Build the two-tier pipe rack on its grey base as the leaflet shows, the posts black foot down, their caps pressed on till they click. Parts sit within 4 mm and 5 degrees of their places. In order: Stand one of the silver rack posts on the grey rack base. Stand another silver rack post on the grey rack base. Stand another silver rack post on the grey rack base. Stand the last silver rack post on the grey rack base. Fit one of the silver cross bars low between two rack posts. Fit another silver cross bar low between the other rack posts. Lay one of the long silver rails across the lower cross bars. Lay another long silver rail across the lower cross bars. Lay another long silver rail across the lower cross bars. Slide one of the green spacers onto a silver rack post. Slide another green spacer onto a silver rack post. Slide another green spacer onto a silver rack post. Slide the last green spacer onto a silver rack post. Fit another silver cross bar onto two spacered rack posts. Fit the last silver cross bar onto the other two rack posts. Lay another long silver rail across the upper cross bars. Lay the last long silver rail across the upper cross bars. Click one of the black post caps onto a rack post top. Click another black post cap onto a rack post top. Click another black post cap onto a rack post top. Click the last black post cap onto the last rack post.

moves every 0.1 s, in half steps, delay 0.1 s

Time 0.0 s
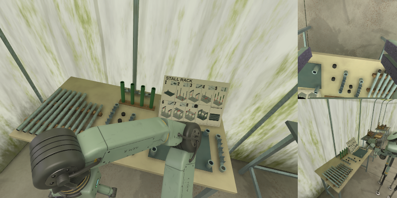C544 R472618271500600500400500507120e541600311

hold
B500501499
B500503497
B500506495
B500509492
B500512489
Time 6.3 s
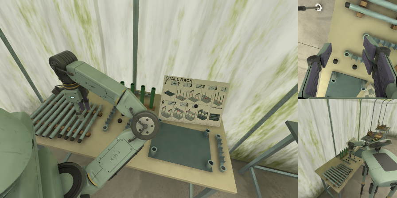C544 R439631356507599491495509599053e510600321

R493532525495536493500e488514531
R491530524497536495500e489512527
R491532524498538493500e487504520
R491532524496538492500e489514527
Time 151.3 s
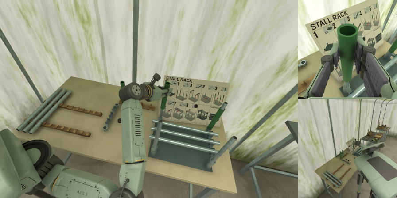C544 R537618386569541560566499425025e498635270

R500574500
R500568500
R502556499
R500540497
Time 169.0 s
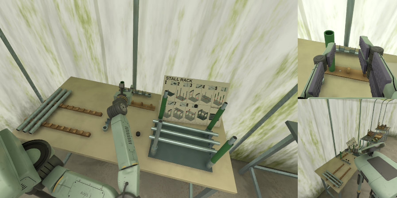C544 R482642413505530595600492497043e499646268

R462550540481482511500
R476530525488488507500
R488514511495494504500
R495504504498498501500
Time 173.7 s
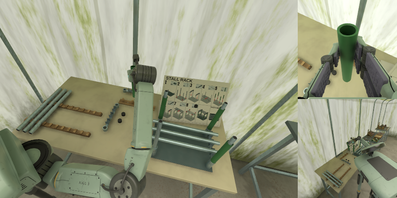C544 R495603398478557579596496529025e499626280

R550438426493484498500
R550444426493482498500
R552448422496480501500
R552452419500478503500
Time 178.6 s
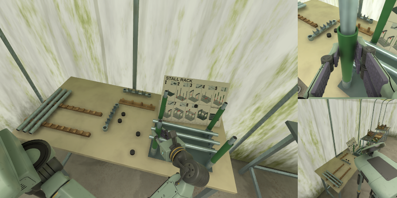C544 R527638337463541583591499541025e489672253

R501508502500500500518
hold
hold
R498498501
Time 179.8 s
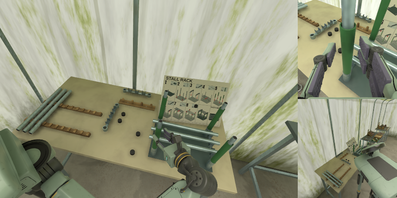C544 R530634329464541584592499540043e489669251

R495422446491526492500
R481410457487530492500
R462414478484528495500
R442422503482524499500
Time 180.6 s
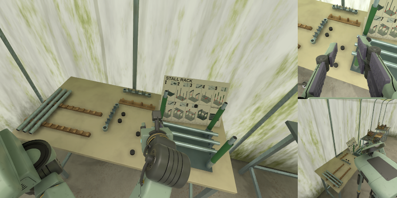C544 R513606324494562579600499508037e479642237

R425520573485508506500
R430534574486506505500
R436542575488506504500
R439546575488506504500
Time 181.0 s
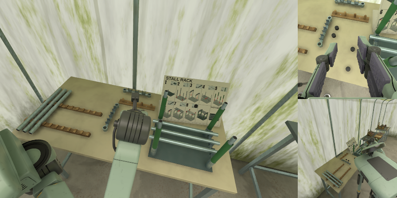C544 R497611340496570571600503502037e478634237

R444552576487506502500
R449556575487504502500
R449560575490504503500
R453560572491506502500
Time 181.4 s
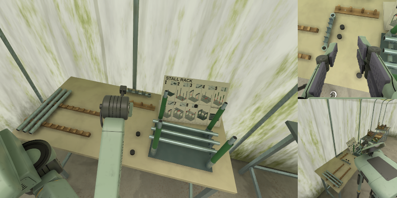C544 R485623356498577564600505497037e480628242

R455562570490506500500
R456566572490506500500
R461568571490508500500
R463570572490508500500e526466565
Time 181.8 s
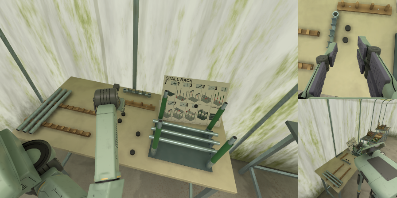C544 R475636371501582557600505491037e483619250

R465570568490506500500e547500584
R467574569492506499500e556518596
R467576569492506499500e551524604
R467576569492508499500e537514604
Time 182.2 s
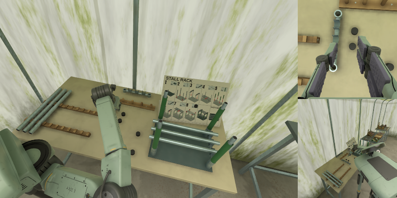C544 R468652386504586551599504486037e491617267

R470574567492508499500e532522608
R473574565492508496500e524518607
R479564555493506498500
R484546539496504498500
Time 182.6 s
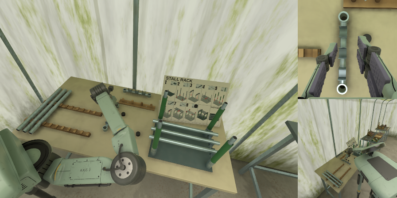C544 R461668399508589544598501480037e498620290

R492526523
hold
R500502503500500500500
R500500500
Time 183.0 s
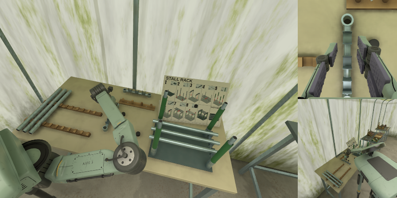C544 R460673404509590543598500479037e499620298

hold
R500506500
R499516498
R496526498
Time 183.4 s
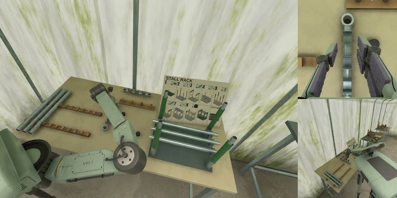C544 R460674404509590543598500479037e499620299

R498532497
R499534498
R500534500
R500530500499500498500
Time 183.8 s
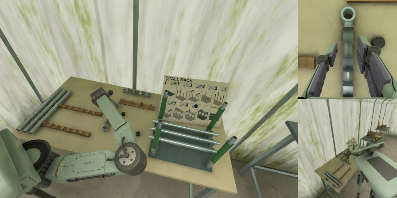C544 R459680403509590543598500479037e499623299

R500526500
R499518498
hold
hold
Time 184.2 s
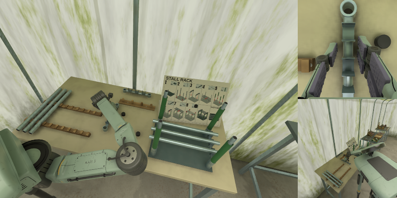C544 R459685403510590543598499479037e500624300

hold
R500500500500500500463
hold
hold
hold
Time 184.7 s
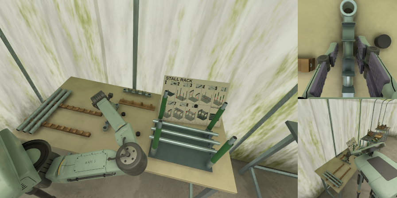C544 R459685403510590543598499479031e500625300

hold
hold
hold
hold
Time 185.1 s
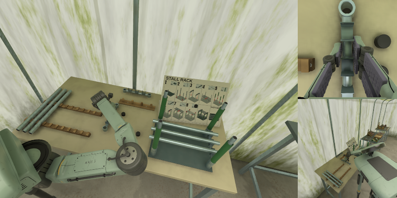C544 R459685403510590543598499479020e500625300

hold
hold
R498486501
R500468500
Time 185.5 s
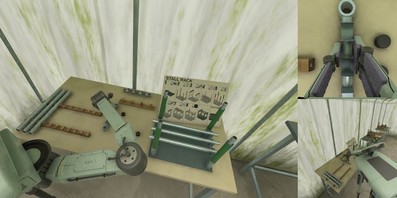C544 R459685403510590542598499479020e500624300

R504440499
R510422493500502500500
R526410481502506499500
R540408470502508499500e492482452
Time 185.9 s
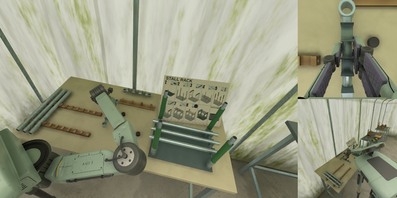C544 R461672402510590543598500478019e499620298

R548410464502508499500e502512456
R550412460502508499500e502516459
R551412458502508499500
R551412455502506499500
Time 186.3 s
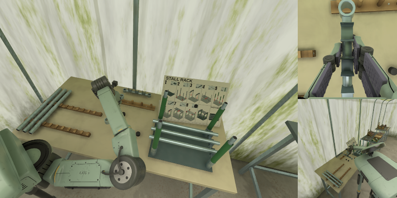C544 R471653394513589544596499472019e498620288

R554414452502506499500
R556420451502506499500
R555422450502506499500
R557422446502506499500
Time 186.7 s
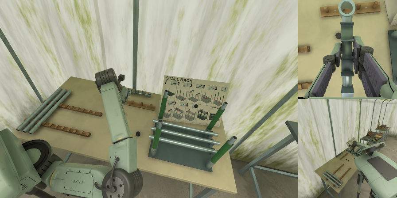C544 R482635384516588544595499468019e495618278

R556426444
R556428441501504502500
R559430439
R560436436e480486465
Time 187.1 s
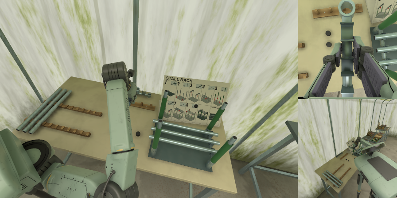C544 R494619371516588545594501466019e492616270

R563438434500502500500
R563442431
R565448430500500500500
R568454427498500501500
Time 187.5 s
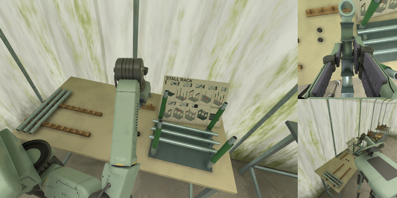C544 R508606357516588545594501465019e488614264

R571462428
R575468427497500502500
R577480429497502502500
R573490434
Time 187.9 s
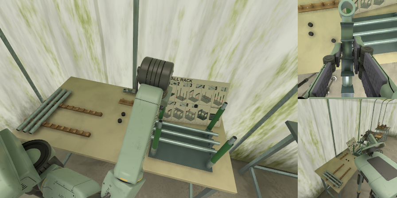C544 R523598341514588545594503466019e486612261

R559496449497504500500
R541500468
R519502486
hold
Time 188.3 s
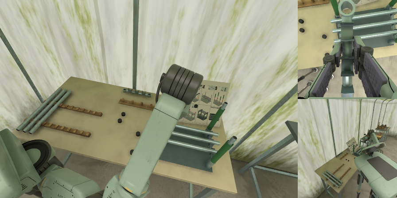C544 R534598332514589543593503464019e486611261

hold
hold
hold
B502497502
R500498500 B505492506
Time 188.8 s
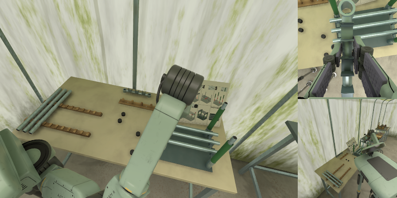C544 R534598331515589543593502464019e486612261

B508485511
B512478515
B516472518
B518469521
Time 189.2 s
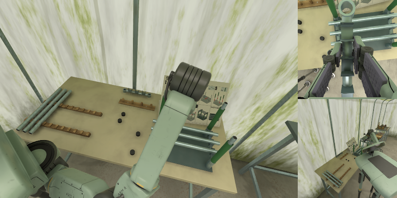C544 R539598335513589544594502467019e492611263

B520465524
B522462526
B524459528
B524459529
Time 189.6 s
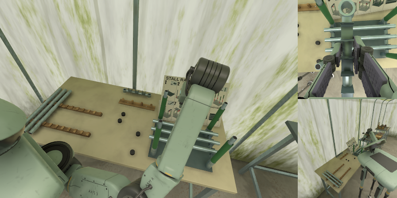C544 R551598343510589545597502474019e508611267

B524460528
B524460528
B522462526
B520465524
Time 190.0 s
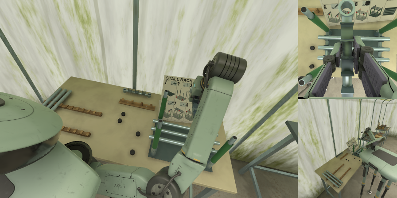C544 R563598354506589545598502482019e526611275

B518469521
B515473519
B512479514
B508485510
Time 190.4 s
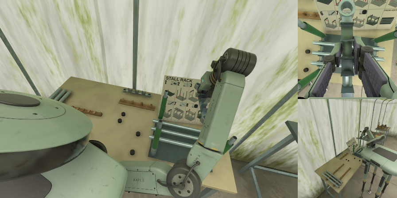C544 R571598363503589545599502489019e540611281

B505492506
hold
hold
hold
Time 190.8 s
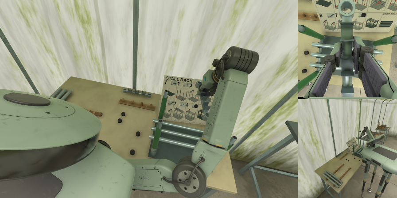C544 R573598365502589545599502490019e545611284

hold
hold
hold
R514502492
R535508485498500501500
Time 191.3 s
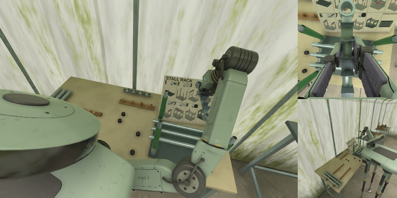C544 R573598365503589546599502490019e544611284

R563516474497502503500
R581524467495506504500
R592526460497512499500
R592526460498516494500
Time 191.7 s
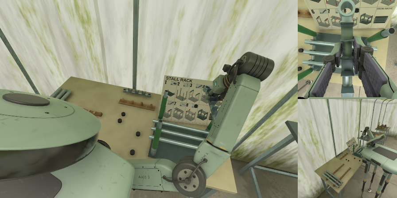C544 R585601360501590544599504489019e545612285

R571520468498514490500
R548514480498512488500
R524504491
hold
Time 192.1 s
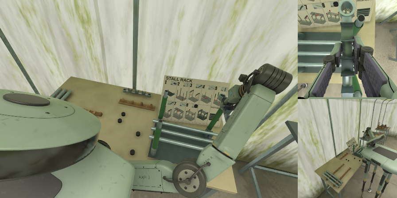C544 R600606353510590542598499479019e545613283

R500498500
hold
hold
hold
R508502499
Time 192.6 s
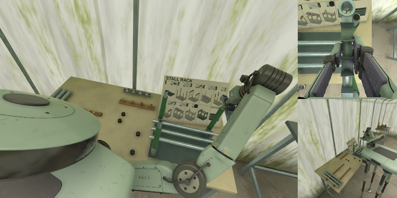C544 R601606353512590542597498478019e545613283

R518504497
R526506496502498499500
R526506496
R518510497
